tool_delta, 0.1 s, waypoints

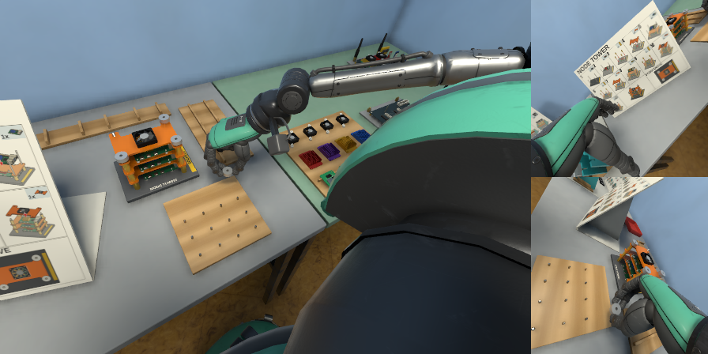R -42 415 349, -2 100 0, -100 -2 6, 14, tips 15 30 124, 24 60 125, 6 58 124, -10 41 57, -22 41 52. L -494 269 -116, 0 100 0, 29 0 -96, 96, tips 15 12 123, 21 -106 124, 4 -106 125, -13 -107 122, -28 -104 102. Base. Head -46 46. Camera 483, 7 78 62, 100 -9 0

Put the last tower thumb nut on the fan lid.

R496537454500501474486t501508498i499494498m500497498r500500500l500500500 L500499500501499500500 B500500500 E501500
